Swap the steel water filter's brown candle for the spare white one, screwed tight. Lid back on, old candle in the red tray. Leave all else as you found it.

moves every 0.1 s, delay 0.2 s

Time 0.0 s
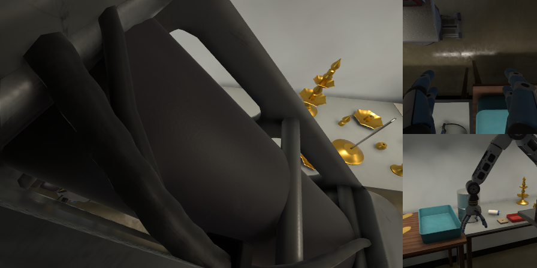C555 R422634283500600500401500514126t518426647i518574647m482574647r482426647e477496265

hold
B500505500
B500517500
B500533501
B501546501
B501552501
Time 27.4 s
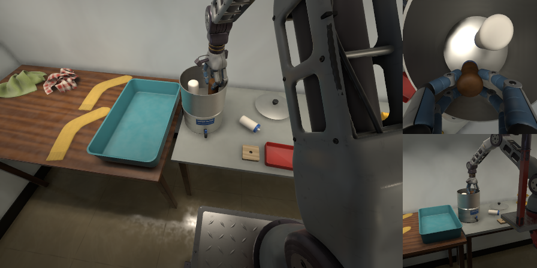C555 R515620402499600500426500567028t519478646i518523646m482522646r482478646e532505325

R500500499500446499500t499512496i501483494m501482494r501515495
R500500499500446500500t499511496i501484494m501483494r501514495
R500500499500446500500i501484494m501483494r501514495
R500500499500445500500i501484494m501483494r501514495
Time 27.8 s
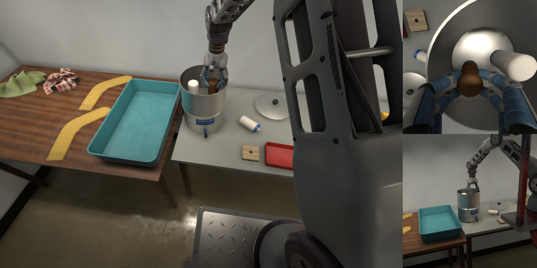C555 R515620402500600500400500503028t519478646i518523646m482522646r482478646e532505325

R500500499500445499500i501483494m501482494r501515495
R500500499500446499500t500513496i501482494m501481493r501516495
R500500499500446500500t500514495i501481493m501480492r501517494
R501500499500447500500i501482493r501518493
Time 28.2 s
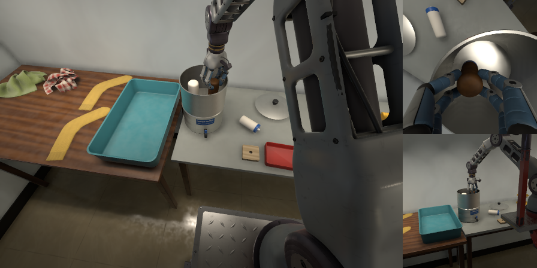C555 R515620402500600500437500422028t519478646i518522646m482521646r482478646e532505325

R501500499500455500500t499514495i501482493m501481493r501518493
R501500499500465500500
R501500499500480500500
Rt499515495i501481493m501480493r501519493
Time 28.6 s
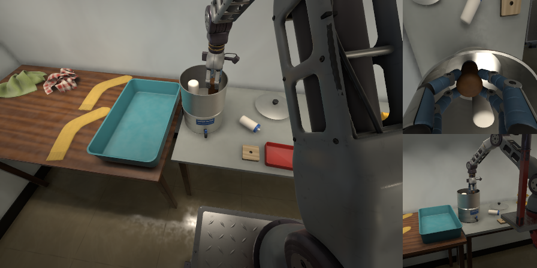C555 R515620402500600500489500401028t519478646i518522646m482521646r482478646e532505325

Ri501481493m501480493r501519493
Ri501481493m501480493r501519493
Rt499511496i501485495m501485495r501515495
R500499499t500504499i500495499m500495499r500505499
Rt500499500i500501500m500501500r500499500
R501498500
R501497500i500501500m500501500
R501495500t500500499i500501500m500501500r500500499
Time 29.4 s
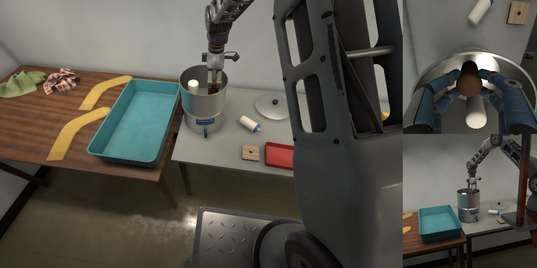C555 R515620402500600500495500400032t519475647i518523646m482523646r482475646e532504324

R500494500500503500500t500498500i500503500m500502500r500498500
R500493500500514500500t500494500i500506500m500507500r500495500
R500493500500527500500t499494500m500508500r500494500
R500493500500540500500t499496500m500505500r500495500
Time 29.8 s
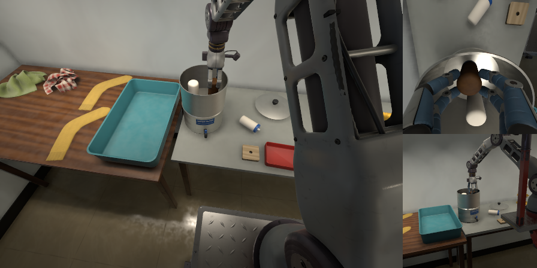C555 R515617402500600500486500401037t519473646i518526646m482525647r482473646e532503324

R500493500500549500500i500502500r500498500
R500495500500553500500
R500498500500554501500r500501500
R500500500500554501500
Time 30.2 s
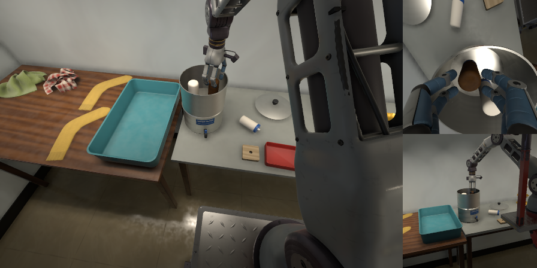C555 R515615402500600500427500432045t518469646i518530646m482531647r482469646e532502323

R500500500500554500500
R500500500500554500500
R500500500500554500500
R500500500500555500500
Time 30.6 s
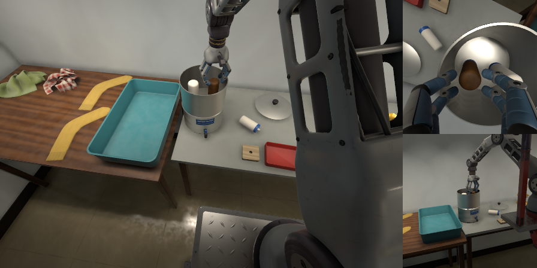C555 R515615402500600500400500506045t518469646i518530646m482531647r482469646e532502323

R500500500500555501500
R500500500500554501500
R500500500500554500500
R500500500500554500500
